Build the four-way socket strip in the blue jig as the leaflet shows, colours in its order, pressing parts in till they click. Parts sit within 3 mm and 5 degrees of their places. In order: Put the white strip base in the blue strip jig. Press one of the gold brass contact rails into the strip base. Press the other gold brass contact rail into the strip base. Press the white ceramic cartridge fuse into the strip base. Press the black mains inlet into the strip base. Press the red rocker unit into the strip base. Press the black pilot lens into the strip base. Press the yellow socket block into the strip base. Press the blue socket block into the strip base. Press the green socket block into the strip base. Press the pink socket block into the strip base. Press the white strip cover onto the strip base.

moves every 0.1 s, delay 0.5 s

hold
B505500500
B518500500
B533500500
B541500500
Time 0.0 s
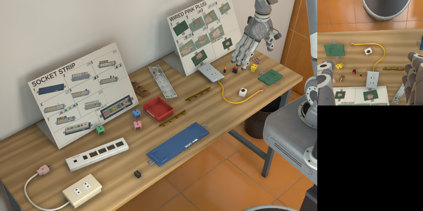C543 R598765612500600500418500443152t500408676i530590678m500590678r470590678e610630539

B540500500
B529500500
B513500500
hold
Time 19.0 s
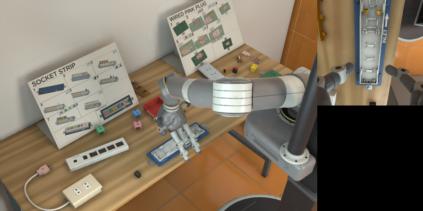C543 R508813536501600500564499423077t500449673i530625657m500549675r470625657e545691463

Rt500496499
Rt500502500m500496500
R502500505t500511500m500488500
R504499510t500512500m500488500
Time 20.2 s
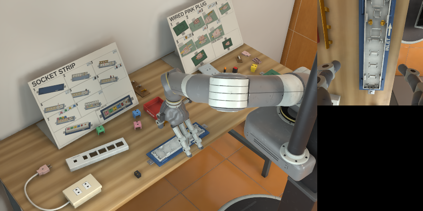C543 R511813543501600500564499423123t500424676i530625656m500571678r470625656e542690467

R506498516t500509500m500488500e495498512
R506499516500501500500t500509500m500488500e494500512
R507499516t500510500m500488500
R507498516t500510500m500488500
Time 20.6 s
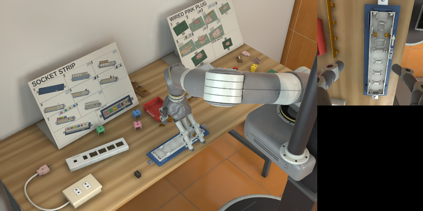C543 R514813551501600500563499423102t500431676i530625656m500556678r470625656e540689472

R506498515t500510500m500488500
R506499516t500511500m500488500
R507499516500501500500t500512500m500488500
R507499516t500512500m500495500
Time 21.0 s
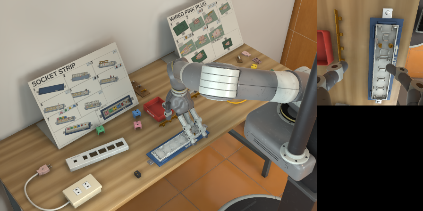C543 R517812558501600499563499422078t500441676i530625656m500542678r470625656e537689478

R506498516t500512500m500495500
R506498515t500512500
R506499515500501499500t500512500
R506499516t500512500
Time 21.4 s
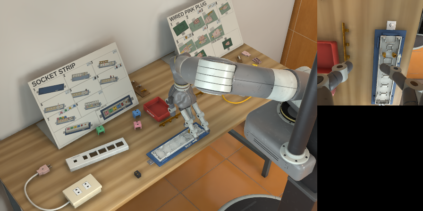C543 R520811565501600499562499422052t500452676i530625656m500528678r470625656e535688484

R506499516t500503499i500498502m500494498r500498502
R507499516t500503500i500500501m500499500r500500501
R507498516t500503499i500499501m500496499r500499501
R507498516500501500500t500509498i500495504m500490497r500495504
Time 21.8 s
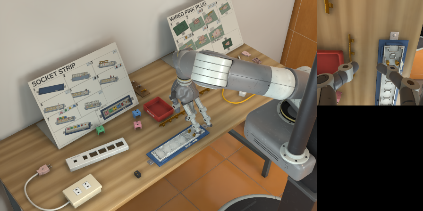C543 R523811572501600499562498421035t500466676i530625656m500524678r470625656e533688490

R506499515t500501500i500499500m500499500r500499500
R506499515t500501500i500504496m500505501r500504496
R506499516t500499501i500507494r500507494
R506499516
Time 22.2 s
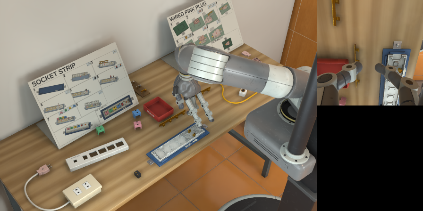C543 R526810579502600499562498421026t500471676i530625657m500521677r470625657e531688497

R507499516500501500500
R507499516
R506499516
R506499516
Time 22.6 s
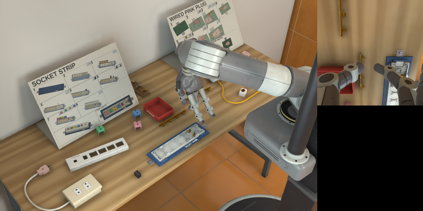C543 R528810586502600499561498421024t500474675i530620661m500521677r470620661e530688503

R507499515
R507499515500501500500
R506500516
R506500516
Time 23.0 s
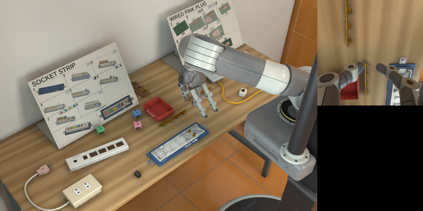C543 R531809593502600498560498420025t500474676i530624657m500523678r470624657e529688510

R507500515
R506500515
R506500516500501500500
R506500516
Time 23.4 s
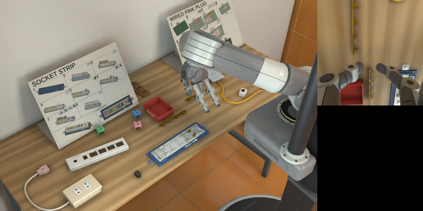C543 R534809600502600498560498420025t500475676i530624657m500523678r470624657e529689517

R506501516
R507502515
R507502515e500507514
R506503516e500507514
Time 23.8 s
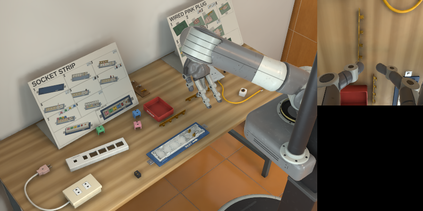C543 R537809607502600498559497419025t500475676i530624657m500523678r470624657e529690523

R506505515500501500500e500507516
R505507513e500506514
R504509508e499507510
R501509503e498508505
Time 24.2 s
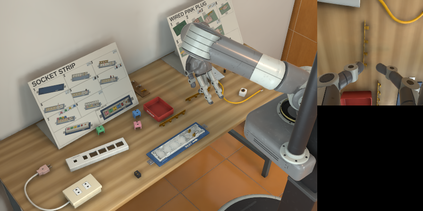C543 R540810614502600498559497419025t500475676i530624657m500523678r470624657e529692530

R500505500
hold
R500500500
hold
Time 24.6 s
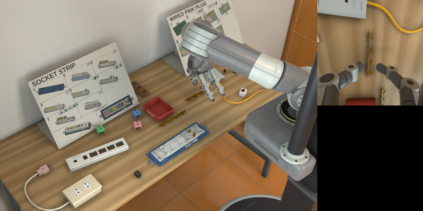C543 R542813619502600498558497419025t500475676i530624657m500523678r470624657e529695536

R500501500t500504500m500497500
R500503500m500496500
R501506500t500505500
R501510500t500504500m500496500
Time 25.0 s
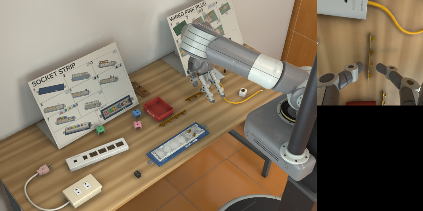C543 R542814619502600498558497419025t500475676i530624657m500523678r470624657e529696536

R500512500t500504500m500496500
R500512501t500501500m500499500
R500511500500501501500t500503499i500499501m500496499r500499501
R501509500t500503500i500500499m500498500r500500499
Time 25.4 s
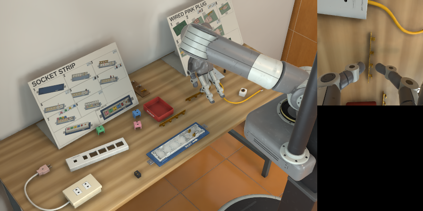C543 R542816619502600498558497419019t500478676i530624657m500520678r470624657e528697536

R501506500500500500500t500504500m500496500
R500503500m500497501r500501499
Rt500504501i500503497m500496501
Rt500504500m500496500
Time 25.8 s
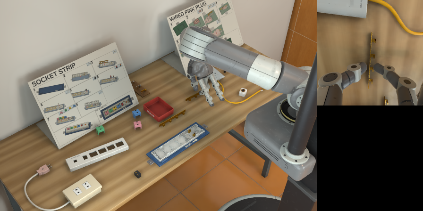C543 R542821620502600498558497419013t500481676i530624657m500517678r470624657e528700538

Rt500504500m500495500
Rt500505500m500495500
Rt500501500m500498500
R500500500t500503498i500503498m500495497r500500499
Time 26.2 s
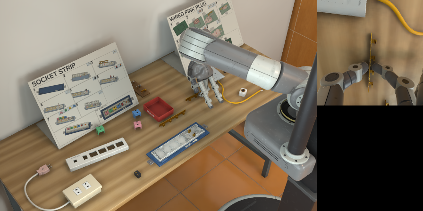C543 R542823620501600498558497419006t500485676i530620661m500513678r470621660e527701539

R500495500t500505497i500498502m500492495r500495504
R500488499i500494505m500492496r500492507
R499481495500497500500t500506498i500491507m500492497r500493506
R497479489500493500500i500491507r500494504
R493483481500485500500i500493505
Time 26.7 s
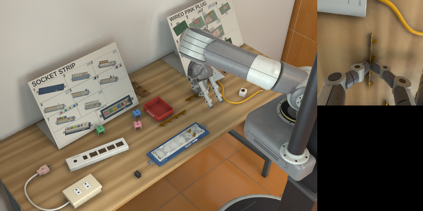C543 R542823620501600498558497419000t500488676i530620661m500510679r470622659e527701538

R491488475499476500500i500495503r500497502
R489493472499470499500
R489496472500467499500t500505498i500497502
R490497471500466500500i500494503r500503498e508481480
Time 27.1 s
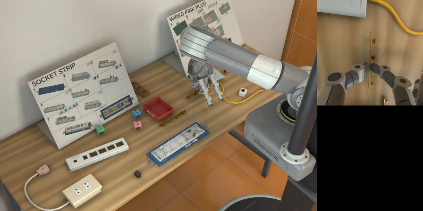C543 R542817618501600498561498421000t500489675i530614666m500509677r470613667e529695535

R490498471500466500500
R490499471500467500500
R490499471499467500500i500495502
R490499471499467500500i500495503
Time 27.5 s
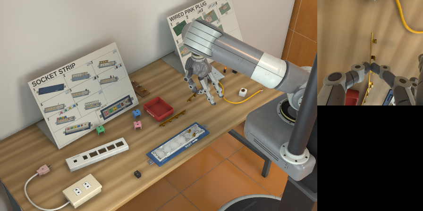C543 R538812608502600498583497444000t500489675i530608670m500509678r470605672e531688528

R489500471500467500500i500494503
R490500471500467500500
R490500471499466500500
R490500471499466500500
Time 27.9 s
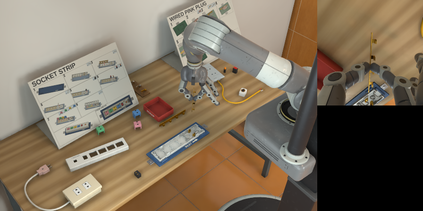C543 R533811594503600500600497501000t500489675i530602673m500509678r470606672e536677519

R490500471500466500500
R490499470500467500500
R490499470500467500500e510489491
R490500471500467500500
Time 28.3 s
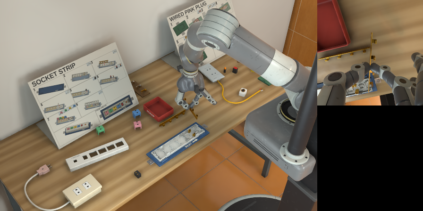C543 R528811581502600501586497551000t500489675i530596676m500509678r470606672e542669514

R490500471500467500500
R490500472499466500500
R490500472499466500500
R490500471500467500500
